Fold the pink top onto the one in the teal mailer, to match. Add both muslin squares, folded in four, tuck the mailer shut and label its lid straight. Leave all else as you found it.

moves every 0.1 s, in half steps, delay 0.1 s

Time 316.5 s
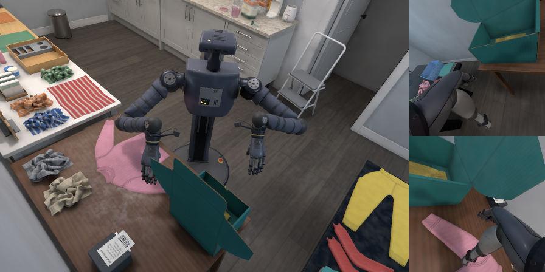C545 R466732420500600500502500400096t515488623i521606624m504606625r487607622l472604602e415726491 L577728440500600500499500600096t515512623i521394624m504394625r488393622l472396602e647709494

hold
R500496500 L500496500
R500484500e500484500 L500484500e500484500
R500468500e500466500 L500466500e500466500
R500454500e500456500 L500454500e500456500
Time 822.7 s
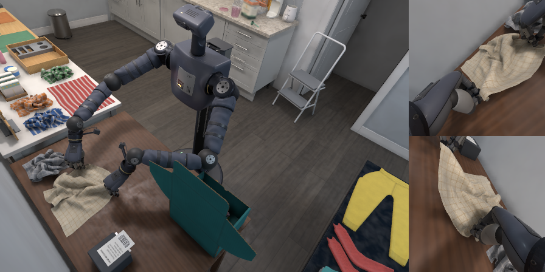C545 R370759440502600500503500400000t514547623i522548625m505546625r487547621l472549609e391697538 L422748404497600504581500559000t515458621i521452625m505459622r488453622l472451609e523710425

R500474509
R504468516500508500500
R507466523499516498500
R506464530498518496500
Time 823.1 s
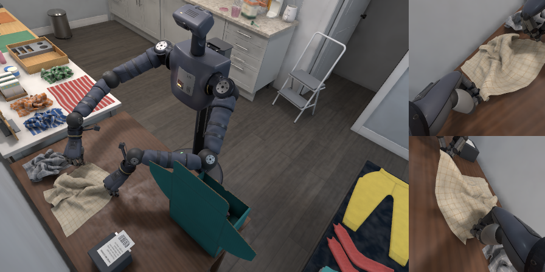C545 R371754442501600501501501400000t514547623i522548625m505546625r487547621l472549609e388695541 L422748403497600504581500559000t515458621i521452625m505459622r488453622l472451609e523710425

R505468529499516498500t501496501i499500500m499503501r500502500l500501500
R504480516502510499500i499502500m499505500r500504500l500504500
R503492505502504499500i499501500m499504501
Rt502512496i498493497m500500499
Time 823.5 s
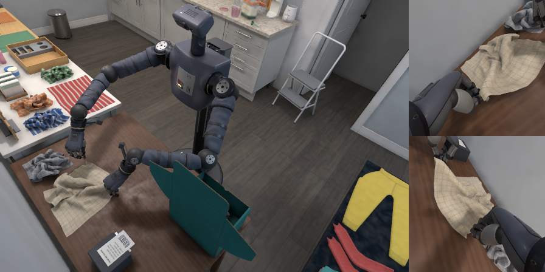C545 R372748447503600500490500401000t514544624i522551626m504547625r487548621l472550609e385693550 L422748404497600504581500558000t515458621i521452625m505459622r488453622l472451609e523710425

R500502500t504527487i498484493m501495497
Rt503518491i499488495m500497498
Rt502509496i500492497m500499500
Rt501502498i501495498m499501500
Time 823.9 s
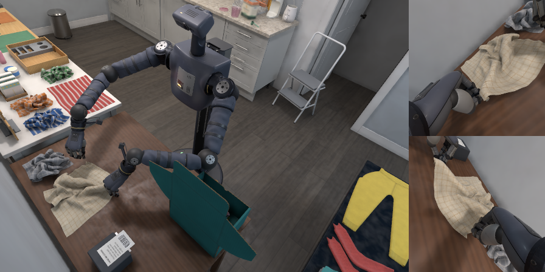C545 R372748448503600500489501401000t514547623i522552626m504549624r487550621l472553609e385693550 L422748404497600504581500559000t515458621i521452625m505459622r488453622l472451609e523710425

Rt500498500i500498500m500502501
hold
Rt500500499m499501501
R500502496t500495501i500503501m499506502r500505501l499504501
R502504490499500498500t499480502i501517502m498519503r499519502l498517502
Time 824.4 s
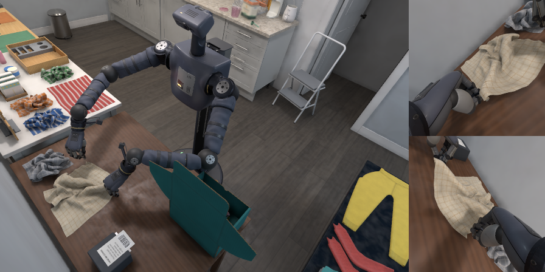C545 R372748447503600500489501401000t514544623i523552626m503550625r487551622l472553609e385693549 L422748404497600504581500559000t515458621i521452625m505459622r488453622l472451609e523710425

R503506487t500467501i502532501m500531501r499530501l499527501
R503508487t500469500i500529499m500525500r501523499l502522500
R502508486i498519497m502515498l502516498
R501506488t501492499m501508498r501508499l502509498
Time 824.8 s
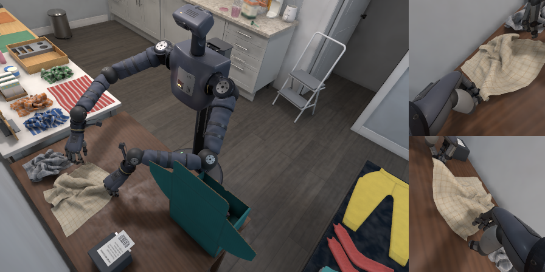C545 R372750445504600500490500401053t514512624i523581627m502580627r487579622l472579611e386694546 L422748404497600504581500559000t515458621i521452625m505459622r488453622l472451609e523710425

R501506488499500498500t501498500i499502499m501504499
R502506486
R502508486l500501500
R503506487t500501501i499499500
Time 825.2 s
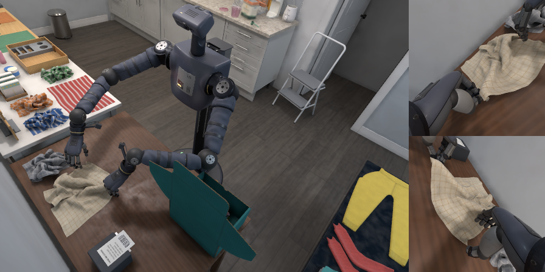C545 R373751442505600500490500401062t515508624i522585626m503585625r488585622l473586609e387694544 L422748404497600504581500559000t515458621i521452625m505459622r488453622l472451609e523710425

R503506487499500498500
R501508488t500501500i499499499
R501512488
R502516490
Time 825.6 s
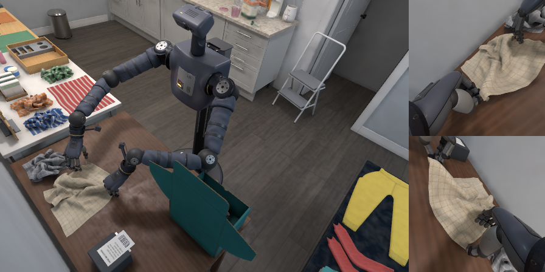C545 R373753439506600499490500401061t515509625i521584626m503585626r488585622l473587609e389695541 L422748404497600504581500559000t515458621i521452625m505459622r488453622l472451609e523710425

R501518493
R501518493
R501518493
R499518494
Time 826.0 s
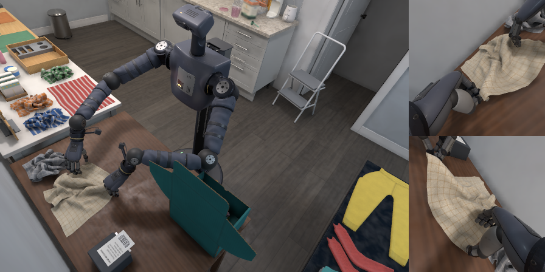C545 R373757437506600499490500401061t515509624i521584625m503585626r488585622l473587609e391697537 L422748404497600504581500559000t515458621i521452625m505459622r488453622l472451609e523710425

R500514496
R502506499
hold
hold
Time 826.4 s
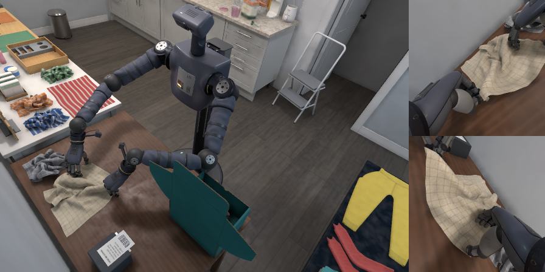C545 R373759436506600499490500401061t515509624i521584625m503585626r488585622l473587609e392698536 L422748403497600504581500559000t515458621i521452625m505459622r488453622l472451609e523710425

hold
R500502500
R500504500
R500504500
R500504500
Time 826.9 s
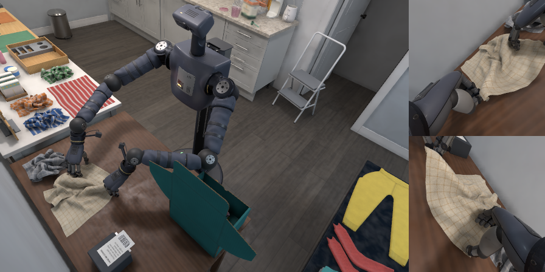C545 R373760436506600499490500401061t515509624i521584625m503585626r488585622l473587609e392698536 L422748404497600504581500559000t515458621i521452625m505459622r488453622l472451609e523710425

R500506500
hold
Rm501500500
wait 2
R501504502
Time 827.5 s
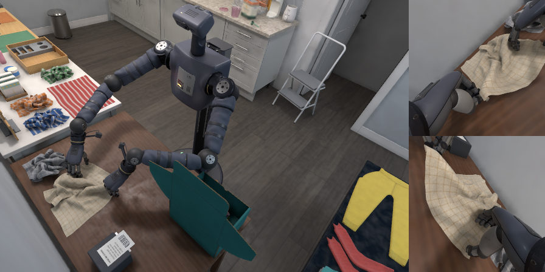C545 R373760436505600499489499401060t515509624i521584625m504584625r488585622l473587609e392698536 L422748404497600504581500558000t515458621i521452625m505459622r488453622l472451609e523710425

R503506501
hold
R501506502
R501508502t501500500
Rm500501501
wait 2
Rt500505500i500494500m500495500r500495500l500495500
hold
Rt500505500i500494500r500495500l500496500
